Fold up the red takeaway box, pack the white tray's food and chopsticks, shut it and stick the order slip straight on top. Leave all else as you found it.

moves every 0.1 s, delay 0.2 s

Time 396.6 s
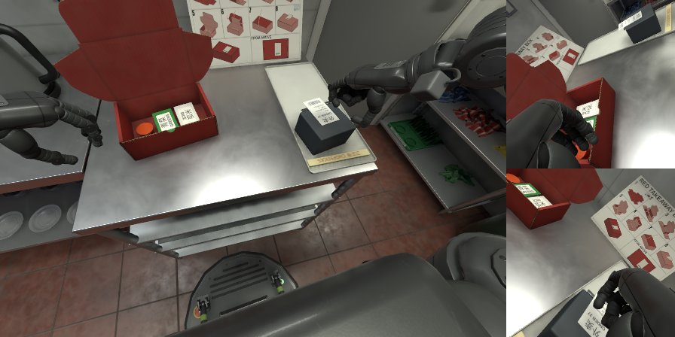C559 R553575331495600504438494578022t516521607i517573607m506543575r490540566l479539559e632544264 L425572301508599511439514422032t515477624i521430625m504429625r487429621l473427609e363545215 E483552

R528507501498514498500t500501500i500498500l501500500
R520511501499509499500t501508498i502492497m500500498r500500497l500500498
R515514500499506499500t500500499i500500499m500500501r500500499l500500499
R514514500500506499500t501500500i499503501l500500501
R514514500500506499500t500498501r500500501l500500501
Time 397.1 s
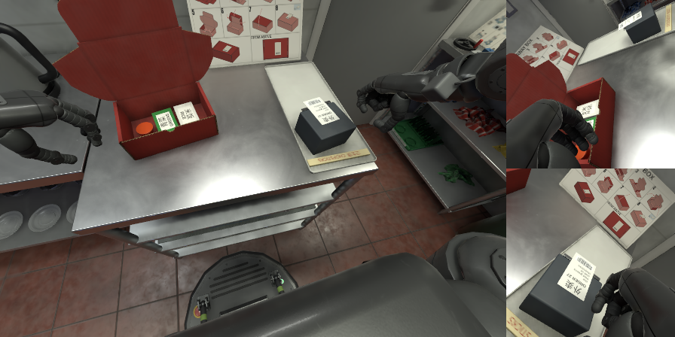C559 R569579331498600501461498592014t517525606i518565606m506543573r490540565l479539559e634540252 L425572301508599511439514422032t515477624i521430625m504429625r487429621l473427609e363545215 E483552

R514514500499505499500r500500501
R515514500499505499500
R515514501499506499500
R515514501500506499500
R513514500500506499500
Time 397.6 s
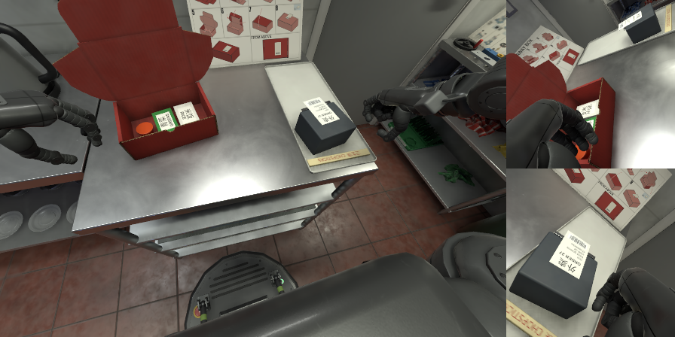C559 R577586331499600500470499595018t517524606i517570608m506543574r490540566l478539560e634537246 L425572301508599511439514422032t515477624i521430625m504429625r487429621l473427609e363545215 E483552

R509508500
R503503500
hold
hold
hold
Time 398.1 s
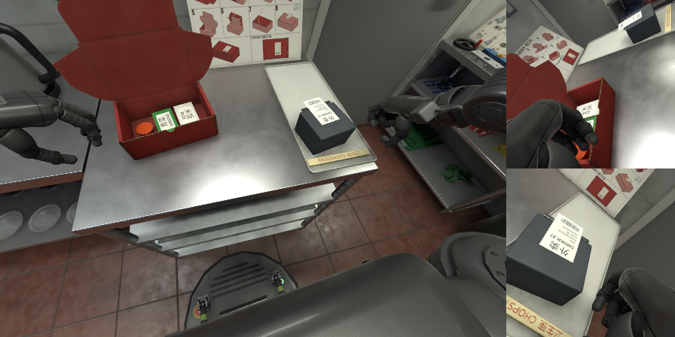C559 R581591331500600500477500597018t517524606i517570608m506543574r490540566l478539560e633536244 L425572301508599511439514422032t515477624i521430625m504429625r487429621l473427609e363545215 E483552

hold
hold
R499499501
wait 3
R503513493496500499500
R506526486492500498500e500500500
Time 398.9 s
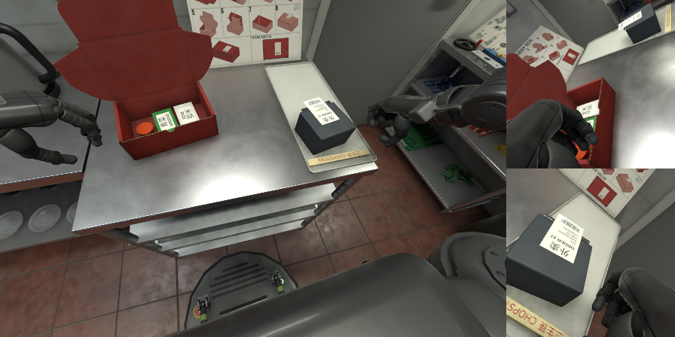C559 R581591331500600500477500597018t517524606i517570608m506543574r490540566l478539560e633536244 L425572301508599511439514422032t515477624i521430625m504429625r487429621l473427609e363545215 E483552

R506534485492500498500
R504533489494500499500
R502532494
R501529498
R500522500
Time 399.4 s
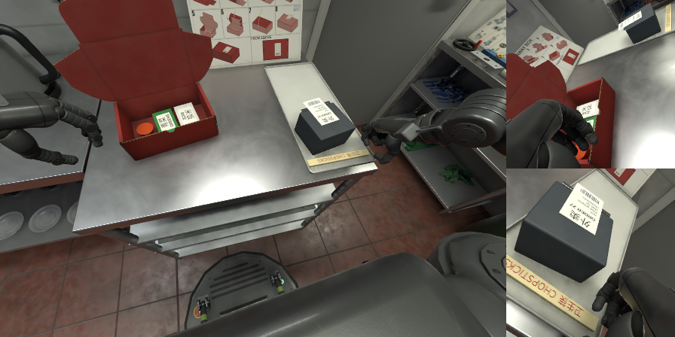C559 R583605325502599490477510597018t517524606i517570608m506543574r490540566l478539560e633536245 L425572301508599511439514422032t515477624i521430625m504429625r487429621l473427609e363545216 E483552

R500515500
R499507501
R499502502
R498502505
R497501508i500502501
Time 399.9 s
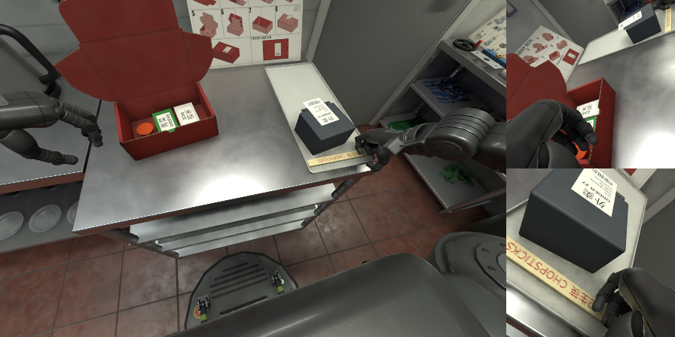C559 R583613326502599490477510597018t517524606i517569607m506543574r490540566l478539560e633536248 L425572301508599511439514422032t515477624i521430625m504429625r487429621l473427609e363545216 E483552

R496501511
R496501512i499504502
R496501512
R496500511i499505502
R498496507
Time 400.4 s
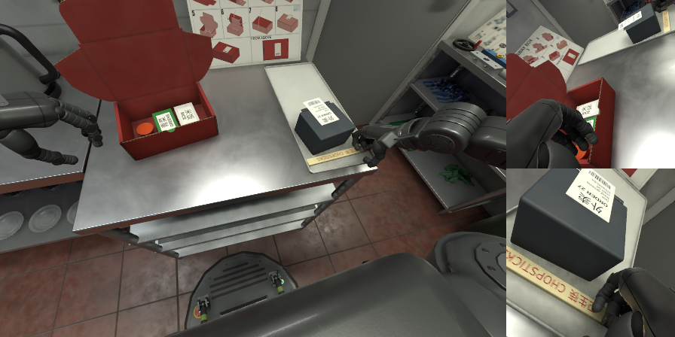C559 R582613330502599490477510597017t517524606i517568606m506543574r490540566l478539560e633538252 L425572301508599511439514422032t515477624i521430625m504429625r487429621l473427609e363545216 E483552

R499492504i499505502
R500487504i499503502
R499485505i500499500
R499485505i501497499
R498485506
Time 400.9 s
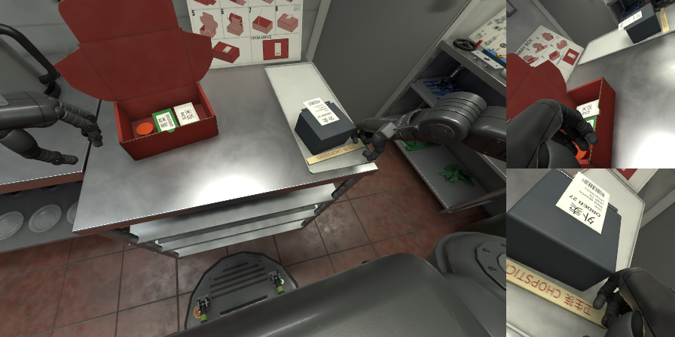C559 R581611333502599490477510597020t517524606i516573609m506543574r490540566l478539560e633540254 L425572301508599511439514422032t515477624i521430625m504429625r487429621l473427609e363545215 E483552

R499490504
hold
hold
R498505502502497504500
R496510504503493509500
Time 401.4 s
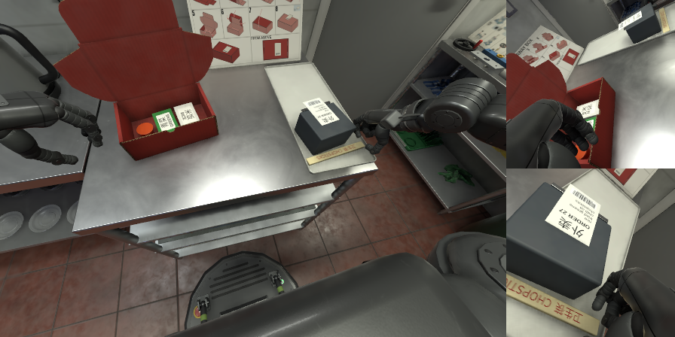C559 R581605335502599490477511597019t517524606i517570608m506543574r490540566l478539560e633540255 L425572301508599511439514422032t515477624i521430625m504429625r487429621l473427609e363545215 E483552

R496513505504491512500
R496513506504492511500
R498514504503495507500
R499514502
R500513500
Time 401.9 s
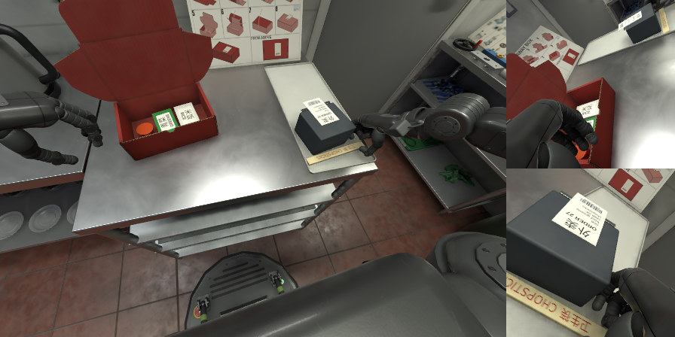C559 R579611337489599494465501594018t517524606i517570608m506543574r490540566l478539560e633540254 L425572301508599511439514422032t515477624i521430625m504429625r487429621l473427609e363545215 E483552

R499511499
R499507499
hold
hold
Ri499500500
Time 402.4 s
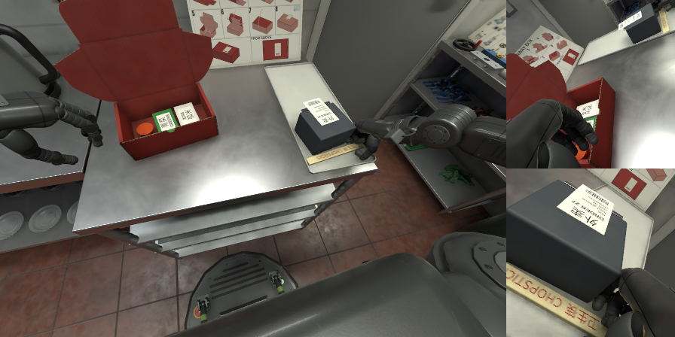C559 R579616337487599495464500593018t517523606i517570608m506543574r490540566l478539560e633540256 L425572301508599511439514422032t515477624i521430625m504429625r487429621l473427609e363545215 E483552

hold
Rt501504500i500495500
hold
Rt501504501
Rt500503501i500496501
Ri500496501
Rt500503500i500495500
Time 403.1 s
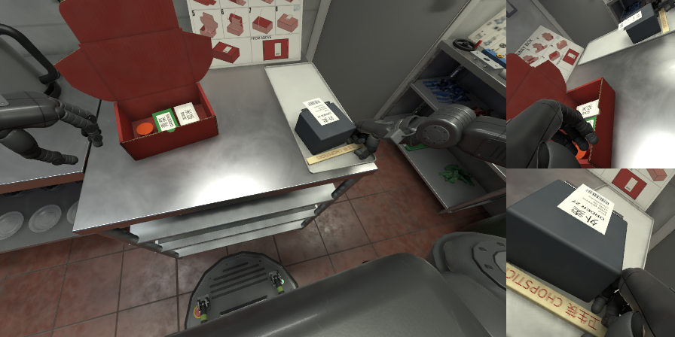C559 R579616337487599495464500593013t517527606i517566607m506543574r490540566l478539560e633540256 L425572301508599511439514422032t515477624i521430625m504429625r487429621l473427609e363545216 E483552

Rt500503500i500495500
Rt500500499i500499499m500500499
Rt500503499i500497498m500500497r500500498l501500498
Rr500500497
Rt501504499i501496499m500500497r500500497l501500497
Rt500503499i501495499m500500497r500500497
Rm500500497r500500497l501500497
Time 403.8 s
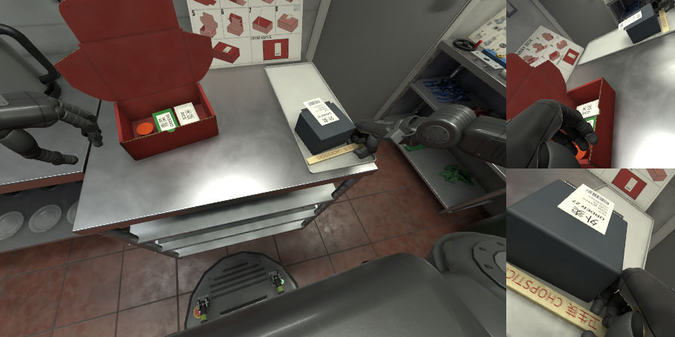C559 R579616337487599495464500593009t517530606i518563607m506543572r490540564l479539558e633540256 L425572301508599511439514422032t515477624i521430625m504429625r487429621l473427609e363545216 E483552

hold
Rm500500497r500500497l500500498
Rm500500497l500500498
hold
Rm500500497r500501498l500501498
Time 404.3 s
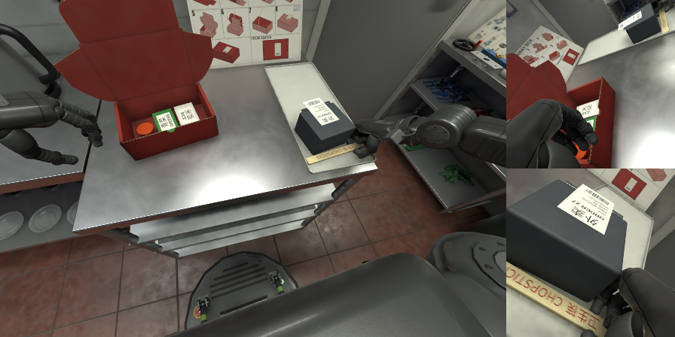C559 R579616337487599495464500593008t518530606i518563607m506543568r490540560l479539554e633540256 L425572301508599511439514422032t515477624i521430625m504429625r487429621l473427609e363545216 E483552

hold
R499501500
R499499500m500501499r499501499l500501499e501504498
R499496500
R499492500
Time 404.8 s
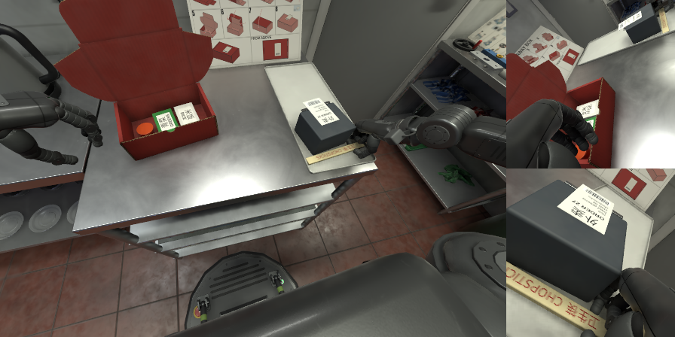C559 R579616337487599495464500593008t518530606i518563608m506543564r491541557l479540552e633540256 L425572301508599511439514422032t515477624i521430625m504429625r487429621l473427609e363545216 E483552

R499489500t500501499m500501500r500502499l500501500
R499488500t500500499i500497498m500500501r500501500l500500501
R500489500m500500503r500500502l500500502
R500489500m500499503r500499503l501499502
R500490500m500500503l501499502
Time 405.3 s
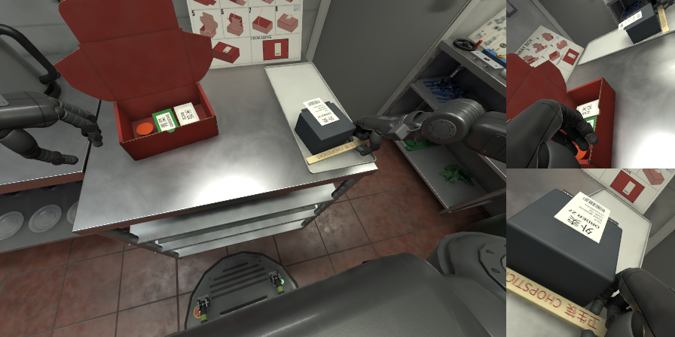C559 R579612337487599495464500593009t518530606i518563608m506545563r490543556l478542551e633541254 L425572301508599511439514422032t515477624i521430625m504429625r487429621l473427609e363545215 E483552

R500493500
hold
hold
hold
R500493499
R500486498
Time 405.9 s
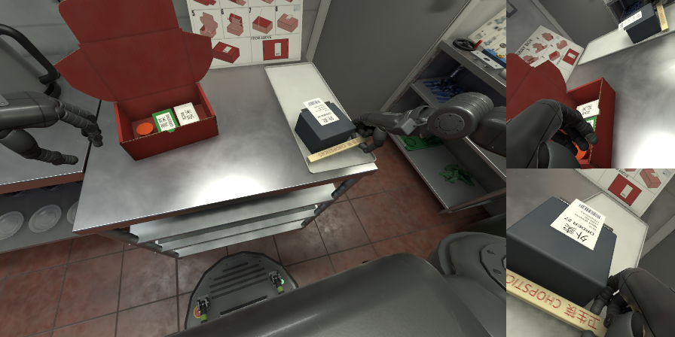C559 R579609337488599495464500593009t518529606i518563607m506544567r490542559l479540554e634540253 L425572301508599511439514422032t515477624i521430625m504429625r487429621l473427609e363545215 E483552

R500482497
R500481497
R500476497501500498500
R500470498502499494500
R500466498503499492500
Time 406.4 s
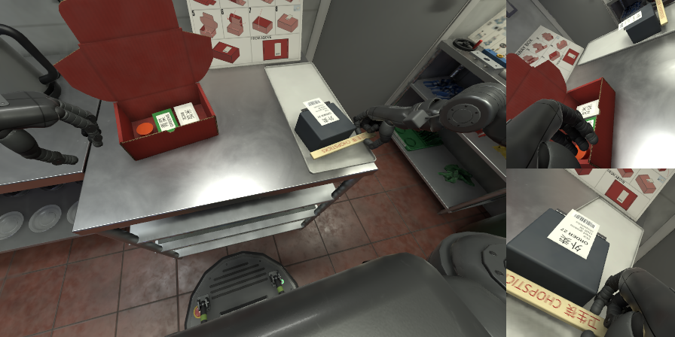C559 R579602336488599495464500593009t518529606i518563607m506544567r490542559l479540554e634539251 L425572301508599511439514422032t515477624i521430625m504429625r487429621l473427609e363545215 E483552

R497466499503500491500
R480474502503498494500
R460484505501496497500
R447491508500495499500
R442493510500495499500
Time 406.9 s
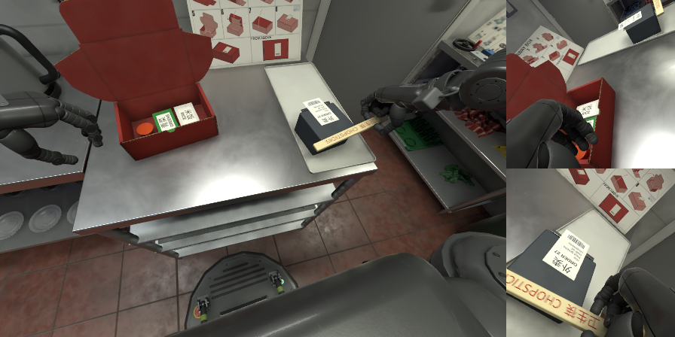C559 R575588337499600500462500593009t518529606i518563607m506544567r490542559l479540554e633539251 L425572301508599511439514422032t515477624i521430625m504429625r487429621l473427609e363545216 E483552

R440493510500494500500
R440493509500494500500
R440493508500494500500e469522563
R441493508500495500500
R441493509501495500500
